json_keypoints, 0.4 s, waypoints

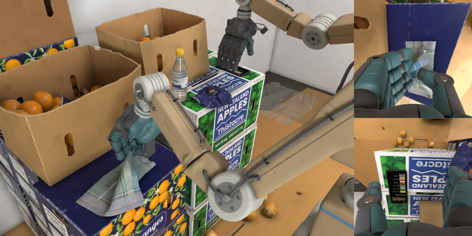R 681 -310 1003, 0 0 -100, 0 100 0, 156, tips 0 -96 181, 43 93 184, 14 93 184, -14 93 184, -43 93 184. L 593 381 937, 34 5 -94, -92 -16 -34, 0, tips 0 6 175, 43 -11 183, 14 -11 183, -14 -11 183, -43 -11 183. Camera -17 809 1569, 57 -59 -57, -72 -70 0
{"right": {"points": [681.8, -310.3, 1122.7, 681.5, -398.7, 1002.9, 681.3, -222.3, 1002.6], "thumb": [0.0, -95.9, 180.6], "index": [42.7, 93.0, 183.6], "middle": [14.2, 93.0, 183.6], "ring": [-14.2, 93.0, 183.6], "little": [-42.7, 93.0, 183.6]}, "left": {"points": [551.8, 374.9, 1050.0, 583.5, 379.1, 933.9, 602.0, 382.4, 940.8], "thumb": [0.0, 6.2, 175.0], "index": [42.7, -10.8, 182.6], "middle": [14.2, -10.9, 182.6], "ring": [-14.2, -10.8, 182.6], "little": [-42.7, -10.7, 182.6]}}

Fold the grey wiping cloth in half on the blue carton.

{"right": {"points": [682.1, -310.4, 1122.7, 681.6, -398.7, 1002.7, 681.3, -222.3, 1002.7], "thumb": [0.0, -95.8, 180.6], "index": [42.7, 92.8, 183.7], "middle": [14.2, 92.8, 183.7], "ring": [-14.2, 92.8, 183.7], "little": [-42.7, 92.8, 183.7]}, "left": {"points": [584.0, 377.5, 1048.1, 608.0, 381.3, 930.2, 626.9, 384.9, 935.8], "thumb": [0.0, -9.5, 167.0], "index": [42.7, -1.4, 178.3], "middle": [14.2, -1.4, 178.4], "ring": [-14.2, -1.4, 178.4], "little": [-42.7, -1.3, 178.3]}}
